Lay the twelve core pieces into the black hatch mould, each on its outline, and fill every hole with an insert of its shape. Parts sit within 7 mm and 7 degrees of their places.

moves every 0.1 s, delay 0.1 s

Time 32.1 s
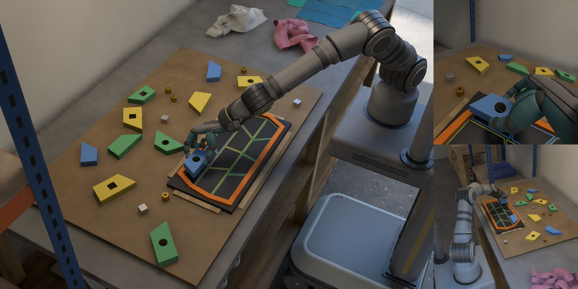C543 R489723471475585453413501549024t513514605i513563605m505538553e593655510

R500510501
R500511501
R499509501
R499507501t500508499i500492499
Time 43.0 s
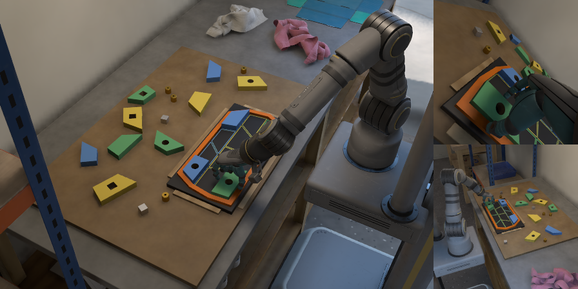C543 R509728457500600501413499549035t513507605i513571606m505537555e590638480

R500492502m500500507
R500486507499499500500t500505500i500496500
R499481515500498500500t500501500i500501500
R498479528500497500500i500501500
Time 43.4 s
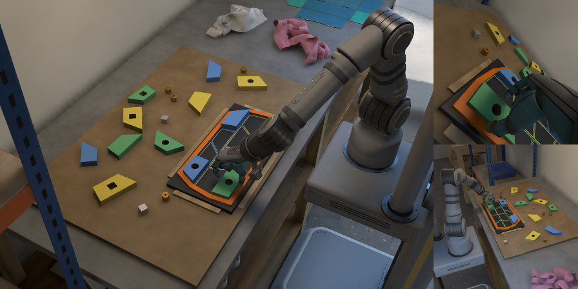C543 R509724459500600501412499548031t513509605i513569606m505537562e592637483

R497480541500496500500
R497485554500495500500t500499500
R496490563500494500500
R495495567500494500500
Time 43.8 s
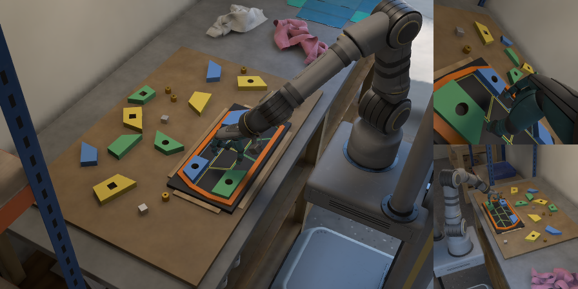C543 R508718475500600501410499543033t513508605i512571606m505537562e598635490

R495498568500493500500
R495499568500493500500
R496500568500493500500
R496499568500494500500
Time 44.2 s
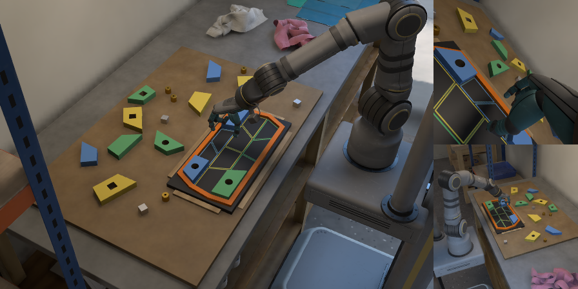C543 R506718498500600501407500536033t513508605i512571606m505537562e601634495

R495499569500494500500
R495499569500493500500
R495500569500493500500
R495500568501493500500
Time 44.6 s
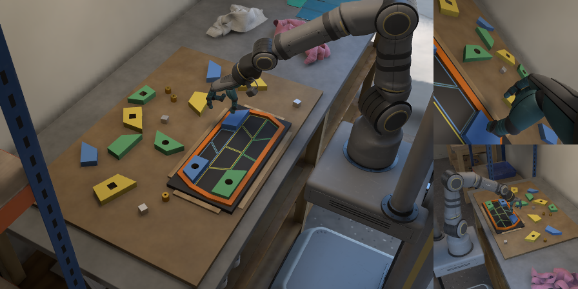C543 R505718522500600500404500529033t513508605i512571606m505537562e597635496

R495500568501493501500
R495499568500492501500
R495500568500492501500
R495501568500493500500
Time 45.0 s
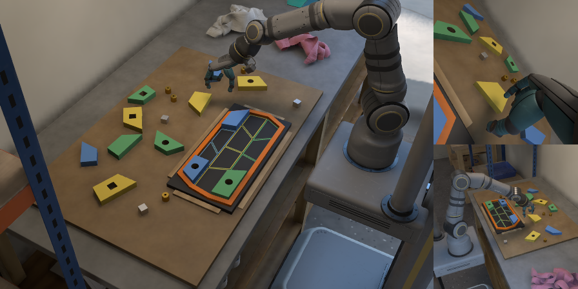C543 R503718546500600500402500521033t513508605i512571606m505537562e587638501

R495503567500493500500
R496505565500493500500e467523531
R496507562500494501500
R497508553501495501500
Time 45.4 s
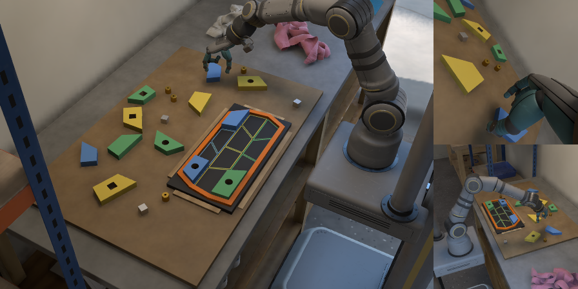C543 R502719568500600500401500512033t513508605i512571606m505537562e575645512

R497508543501496501500
R498507528
R499506517500498500500
hold
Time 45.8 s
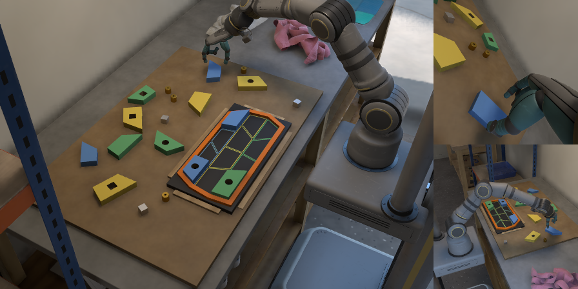C543 R501722580500600500400500509033t513508605i512571606m505537562e570652520

hold
hold
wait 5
R499504500
R499508500
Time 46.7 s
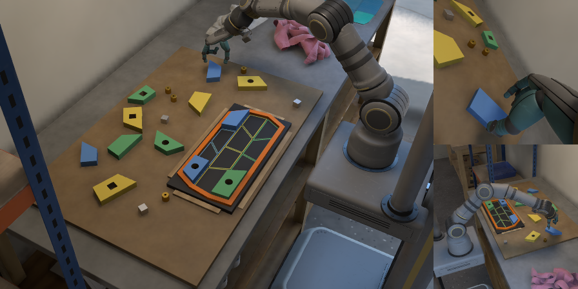C543 R501722581500600500400500508033t513508605i512571606m505537562e570653521

R498514500
R499516500
R499516500
R499515500
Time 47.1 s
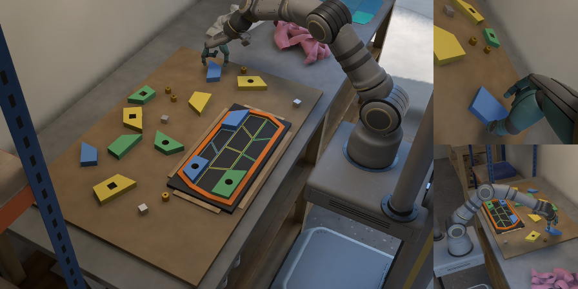C543 R500727581500600500400500508033t513508605i512571606m505537562e569654522

R499511500
R499508500t500502500i500498500
Rt500505500i500496500
hold
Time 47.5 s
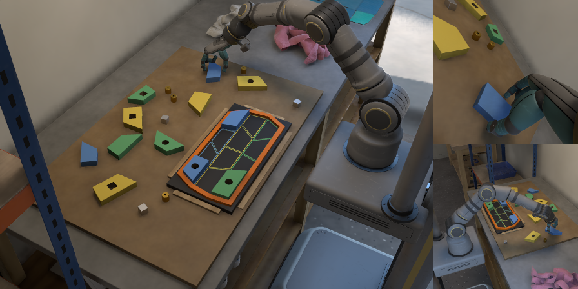C543 R500731581500600500400500508032t513509605i513570606m505537562e568655523

Rt500504500i500496500
Rt500504500i500495500
Rt500504500i500495500
Rt500499500i500499500
Rt500504499i501495499
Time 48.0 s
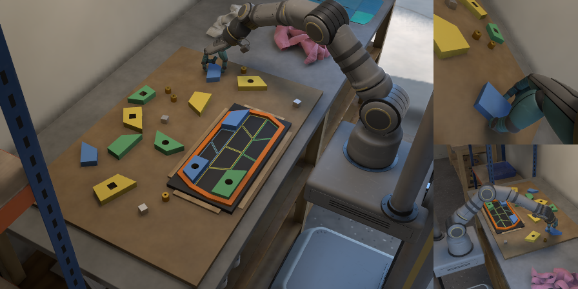C543 R500731581500600500400500508025t513513605i512565606m505537562e568655523

Rt500508499i501491499m500500498
Rt500511498i501490498m500500497
R500499500
R500494500t501512498i501489498m500500497
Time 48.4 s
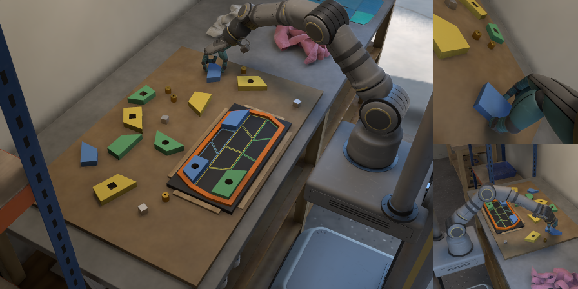C543 R500731581500600500400500508023t513514604i513564605m505537559e568655523

R500488500
R501479501m500500497
R501472500
R501469497500497500500
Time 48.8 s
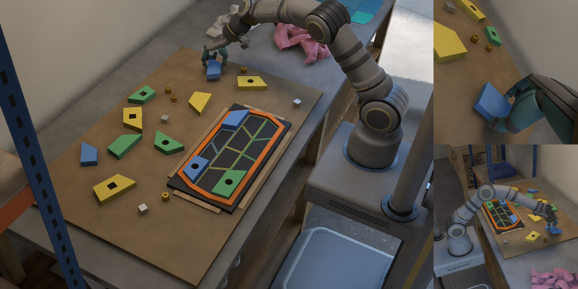C543 R500725581500600500400500508023t513514604i513564605m505537556e570653521

R501471492500492500500t501511499m500500498
R501478484500484500500
R501486477500477500500
R502493470500470500500m500501498
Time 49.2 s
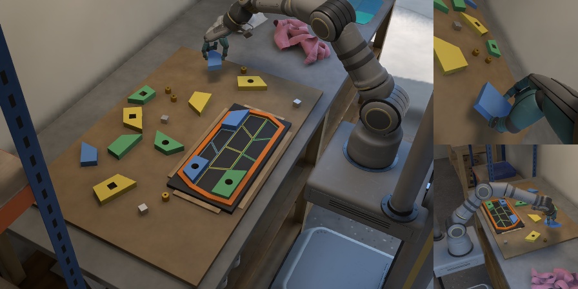C543 R500717576500600500400500493023t513514605i513564605m505537555e572651520

R503497465500465500500
R503499461499462500500e497503500
R503500460499461500500
R503500460499461499500
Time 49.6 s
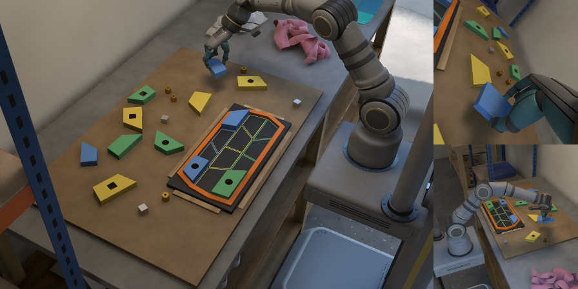C543 R501716563499600500413500451024t513514605i513564605m505538553e572651520

R503500460500461499500
R503500461500461500500
R503500460500461500500
R503500461499461500500
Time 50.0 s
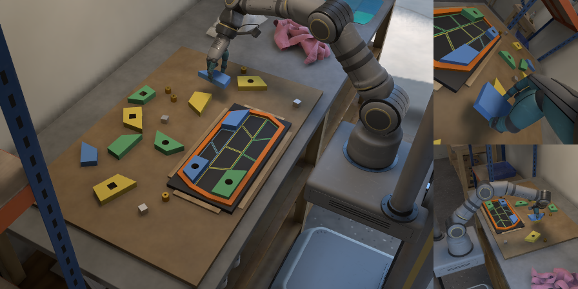C543 R502716549499600501444500417024t513514605i513564605m505538553e569653520

R503500461499461499500
R503500461500461499500
R503500460500462500500
R503499460500462500500
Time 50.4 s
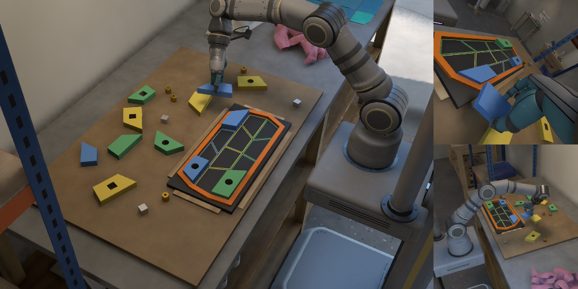C543 R503717536500600501488501401024t513514605i513564605m505538553e566655518

R503499461500462500500
R502500461500461500500
R503500461500461499500
R503501461500461499500e487505480
